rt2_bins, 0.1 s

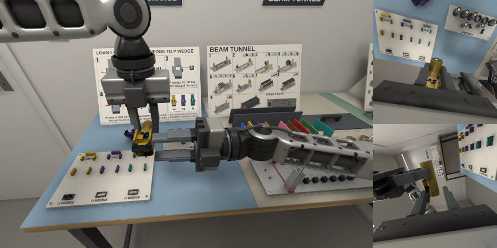R 360 19 168, 2 100 2, -1 2 -100, 40. L 409 47 181, 0 0 -100, -3 -100 0, 28. Base. Camera 127 -10 396, 80 -9 -59, -11 -99 0

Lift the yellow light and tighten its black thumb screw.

0 137 128 128 128 128 128 163 128 128 128 128 128 128 255 128 128 128
